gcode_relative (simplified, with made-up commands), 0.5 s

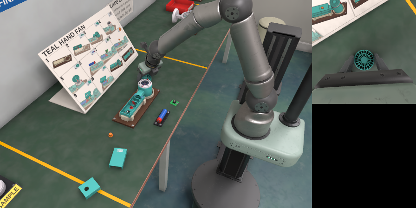R 7 -536 15, -19 -40 -90, -90 43 0, 61. Base. Camera 880 -61 775, -65 -31 -69, -43 90 0

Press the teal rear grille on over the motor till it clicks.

G91 G1 X7.0 Y3.4 Z40.0 A0.0 B0.0 C-0.8 S58.0
